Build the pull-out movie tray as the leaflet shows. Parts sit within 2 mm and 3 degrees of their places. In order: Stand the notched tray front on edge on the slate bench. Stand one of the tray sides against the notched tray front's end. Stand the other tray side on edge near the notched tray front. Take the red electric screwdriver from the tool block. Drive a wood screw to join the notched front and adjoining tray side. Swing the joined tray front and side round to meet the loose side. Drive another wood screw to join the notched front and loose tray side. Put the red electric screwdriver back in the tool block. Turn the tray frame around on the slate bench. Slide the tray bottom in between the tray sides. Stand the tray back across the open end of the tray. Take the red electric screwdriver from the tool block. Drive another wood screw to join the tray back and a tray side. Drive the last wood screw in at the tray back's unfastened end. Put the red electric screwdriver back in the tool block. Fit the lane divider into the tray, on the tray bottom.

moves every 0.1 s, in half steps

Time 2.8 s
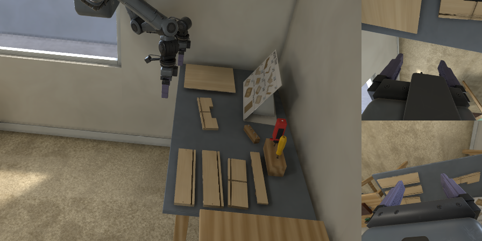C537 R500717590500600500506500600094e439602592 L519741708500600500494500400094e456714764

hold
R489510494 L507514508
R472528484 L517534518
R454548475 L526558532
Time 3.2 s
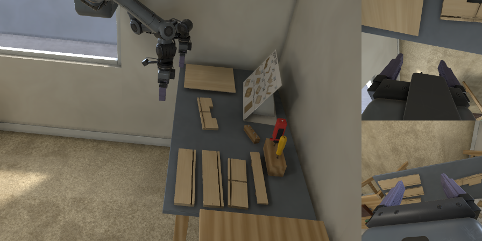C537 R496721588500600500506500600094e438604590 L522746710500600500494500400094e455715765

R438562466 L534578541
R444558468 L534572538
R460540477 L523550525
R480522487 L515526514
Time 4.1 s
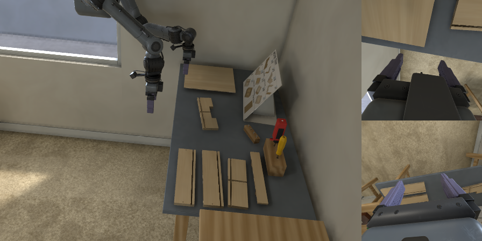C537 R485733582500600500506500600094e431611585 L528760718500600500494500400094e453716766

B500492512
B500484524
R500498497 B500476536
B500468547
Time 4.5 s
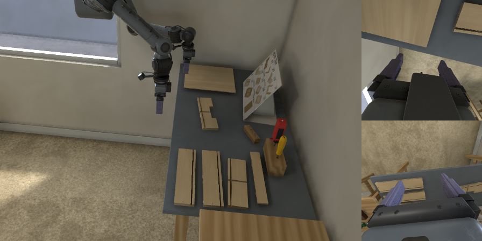C537 R494733581500600500499500600094e440611581 L528760720500600500501500400094e450716763

B500462556
B500458564
L500500500 B501454570
B501452574
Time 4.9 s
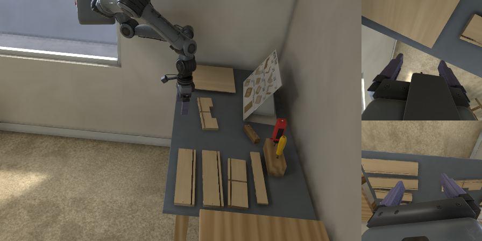C537 R524733583500600500477500597094e466611572 L526760726500600500523500403094e441716752

B501451575
B501450575
B501452573
B501454569
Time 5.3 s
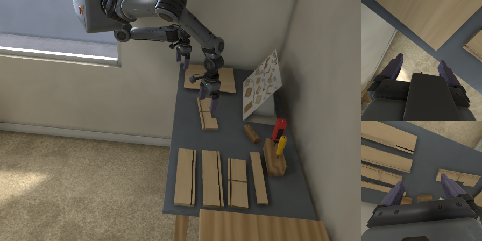C537 R553733592500600500456500590094e500611568 L523760732500600500544500410094e434716738

B501458563
B501464555
B500470546
B500477535
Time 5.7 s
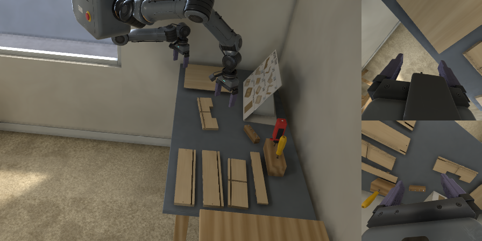C537 R572733603500600500442500581094e525611570 L520760736500600500558500419094e431716727

B500484524
B500492512
hold
hold
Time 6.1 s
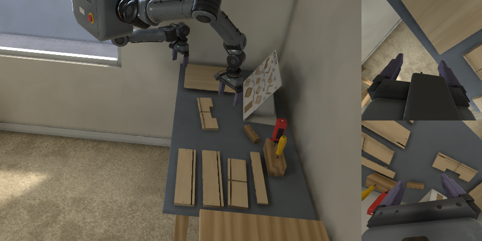C537 R576733605500600500439500579094e532611572 L519760736500600500561500421094e431716724

hold
hold
hold
R500506500 L500506500
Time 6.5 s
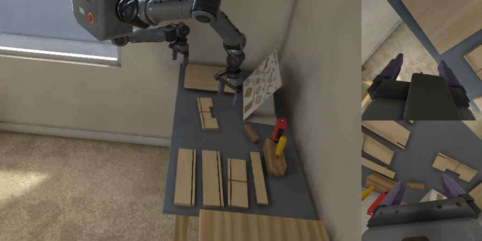C537 R576733605500600500439500579094e532611572 L519760736500600500561500421094e431716724

R500520500e500518500 L500520500e500518500
R500534500e500534500 L500534500e500536500
R498538499e498540499 L497538500e500544500
R500528500e498530499 L500528500e500534500
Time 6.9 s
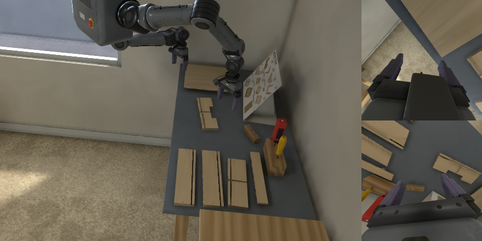C537 R576740605500600500439500579094e532618572 L519767736500600500561500421094e431722724

R500514500e500516500 L500514500e502518501
hold
hold
L500502500
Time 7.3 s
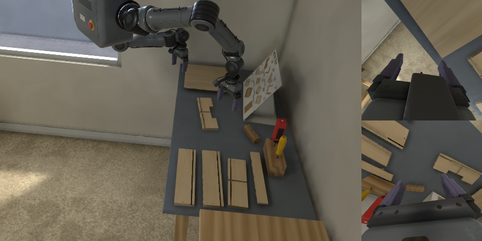C537 R576741605500600500439500579094e532619572 L519768736500600500561500421094e431724724

hold
hold
R502502501
R502504504501500498500
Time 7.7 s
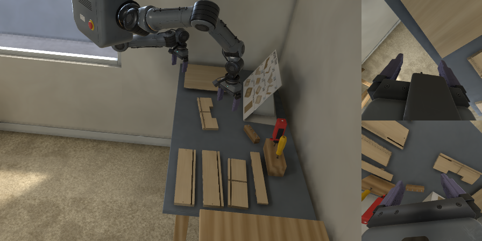C537 R576741605500600500439500579094e532620572 L519768736500600500561500421094e431724724

R505508506505502496500
R507512510506504495500
R509516514508504493500
R513518520512504491500e492530474
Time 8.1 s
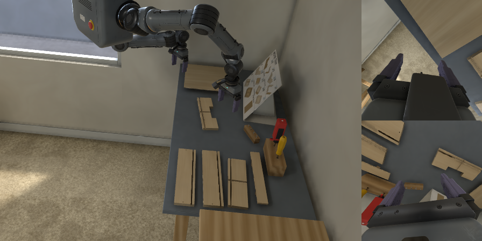C537 R577744607504600505441499581094e532623570 L519768736500600500561500421094e431724724

R513520522516506489500e490540467
R515524526515508486500e490542470
R520526533516510485500e489548469
R522526537519514485500e485556466
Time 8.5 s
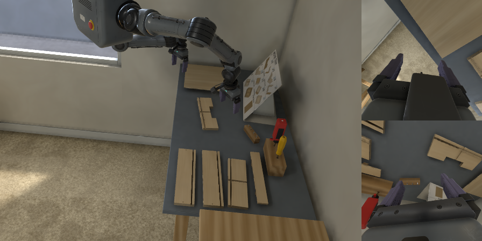C537 R581749613514598516445494584094e530632563 L519768736500600500561500421094e431724724

R524524538521516483500e483562467
R526524542523518483500e480568467
R526522545525520481500
R528520546525524481500e477578477
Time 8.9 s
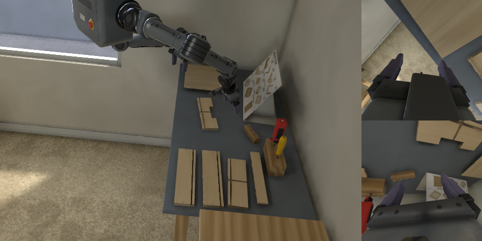C537 R587754623532590530458485589094e525647556 L519768736500600500561500421094e431724724

R527520548523528483500e473588479
R528518546525530484500e471590485
R528514546525532484500e469594494
R524514541524536485500e466594499
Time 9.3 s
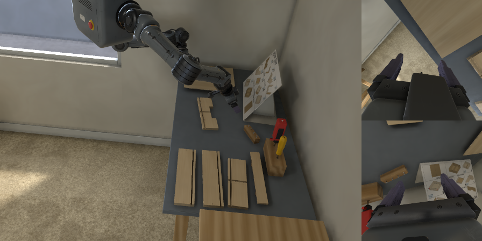C537 R593758634550579536478471593094e519667553 L519768736500600500561500421094e431724724

R520512540524540488500e464596508
R517512538524542491500e461598515
R511514536525542494500e459598524
R505516534522544497500e459596534
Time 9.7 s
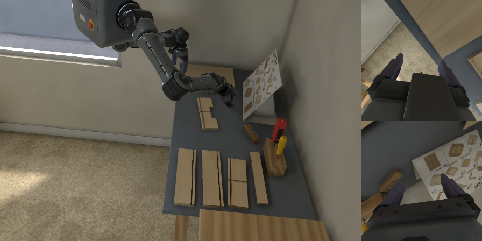C537 R596761642565569531506455589094e511689556 L519768736500600500561500421094e431724724

R499516532522544501500e457594543
R494518531521544506500e457588550
R492518524518546509500e459582557
R490518520517546511500e460576563
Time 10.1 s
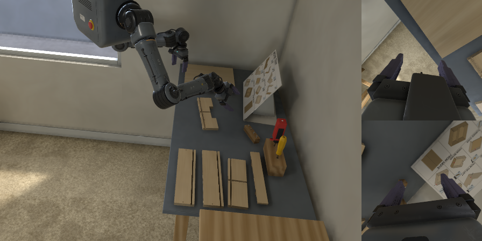C537 R595765647570569519533445576094e501708567 L519768736500600500561500421094e431724724

R488520513513546512500e461570568
R484522505509546517500e463562572
R478526499509544522500e464554573
R471528495508542526500e467544573
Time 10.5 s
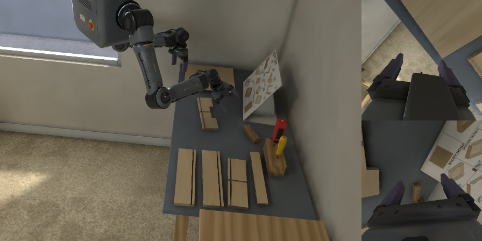C537 R590771649562579500567447551094e493723583 L519768736500600500561500421094e431724724

R462530497507540530500e470538573
R454532501506536532500e474532571
R447534507507530533500e474526568
R442532514509528534500e476520565
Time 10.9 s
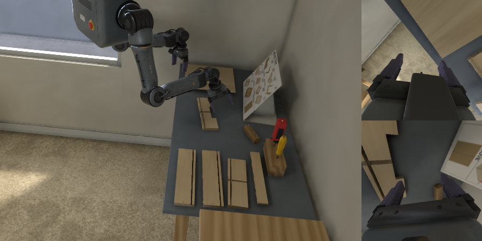C537 R581777649542590492587462530094e486730599 L519768736500600500561500421094e431724724

R440528520507524533500e481514561
R441522525509518532500
R444520528510514530500
R448516526509512527500
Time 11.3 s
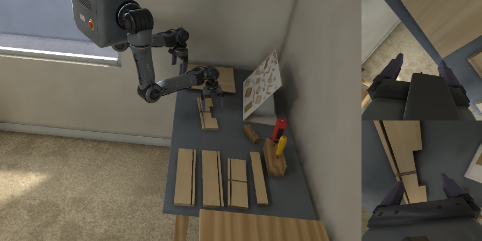C537 R567783655515599495598486513094e481733612 L519768736500600500561500421094e431724724

R453510525507510523500
R463508522505508519500
R471506518505506514500
R480502513503504510500
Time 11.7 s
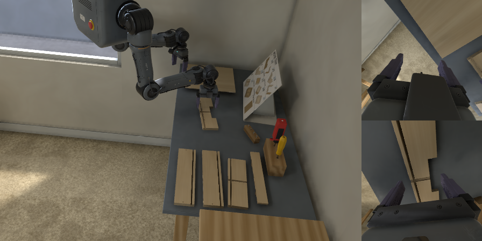C537 R559784660502600499600498507094e478733618 L519768736500600500561500421094e431724724

R491500506502502507500
R499500502
hold
hold
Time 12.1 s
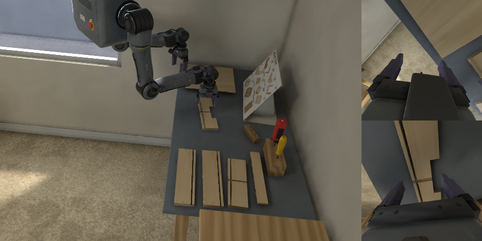C537 R558784660500600500600500507094e478733620 L519768736500600500561500421094e431724724

R499514502500500500488
R498528503
R498536503
R500538500
